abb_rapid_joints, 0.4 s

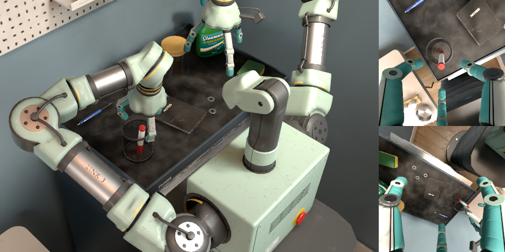R joints -31 136 78 109 -89 132 108, 316 -218 1266, 0 0 -100, 0 100 0, 142, tips 0 -82 147, 71 41 147, -71 41 147. L joints 116 16 -80 119 -111 111 -21, 377 -5 1130, 25 -9 -96, -1 -100 9, 83, tips 0 49 147, 43 -25 147, -43 -25 147. Torso joints 347. Camera -316 615 2024, 47 -54 -70, -74 -67 2
T_ROB_R: MoveAbsJ [-30.6,135.7,77.9,108.8,-88.8,132.2,108.4], vmax, fine, tool0;
T_ROB_R: g_MoveTo 142.1;
T_ROB_R: Set_thumb [0.0,-81.8,146.7];
T_ROB_R: Set_index [70.7,40.8,146.7];
T_ROB_R: Set_middle [-70.7,40.8,146.8];
T_ROB_L: MoveAbsJ [116.0,16.4,-80.2,118.8,-111.3,110.7,-21.0], vmax, fine, tool0;
T_ROB_L: g_MoveTo 83.4;
T_ROB_L: Set_thumb [0.0,49.4,146.9];
T_ROB_L: Set_index [43.2,-24.9,146.9];
T_ROB_L: Set_middle [-43.1,-24.9,146.9];
Set_torso [347.3];

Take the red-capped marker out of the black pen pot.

T_ROB_L: MoveAbsJ [115.6,16.5,-80.5,119.6,-112.2,110.2,-20.1], vmax, fine, tool0;
T_ROB_L: g_MoveTo 83.9;
T_ROB_L: Set_thumb [0.0,50.5,147.0];
T_ROB_L: Set_index [43.9,-25.1,146.7];
T_ROB_L: Set_middle [-43.9,-25.1,146.7];
